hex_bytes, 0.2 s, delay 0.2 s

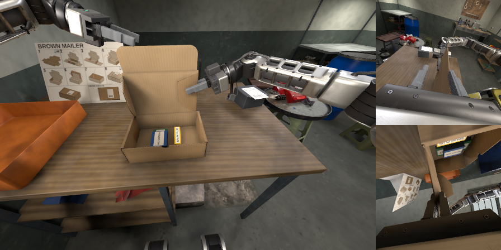R 4 198 406, -93 34 -11, 12 0 -99, 8. L -154 55 419, 94 33 9, 10 -1 -99, 49. Base. Head -5 42. Camera 375, 0 67 74, 100 0 0

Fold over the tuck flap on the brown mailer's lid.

800800800800800800ED37BE8978157F77FC803789800800800800800
